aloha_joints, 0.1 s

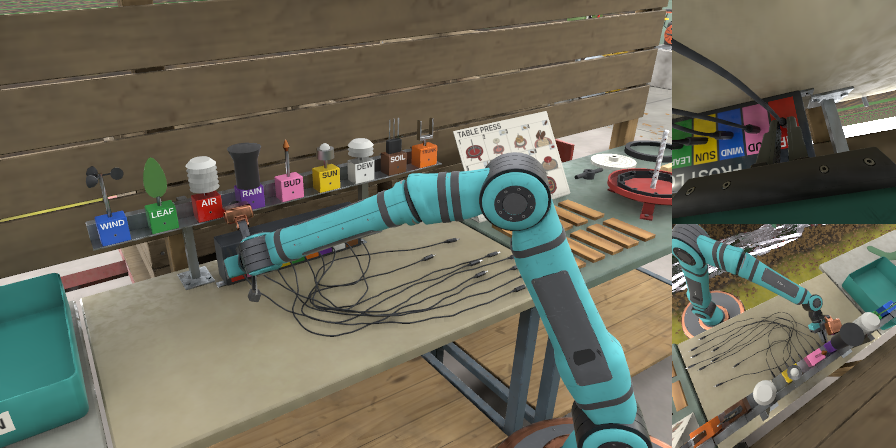R joints -42 21 94 -64 41 88, 812 509 59, 81 -6 -58, 7 100 0, 10. Camera -347 925 768, 76 -47 -44, -54 -84 -4
[-0.741, 0.359, 1.642, -1.114, 0.716, 1.535, 0.10]

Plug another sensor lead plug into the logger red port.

[-0.741, 0.359, 1.641, -1.112, 0.717, 1.532, 0.21]
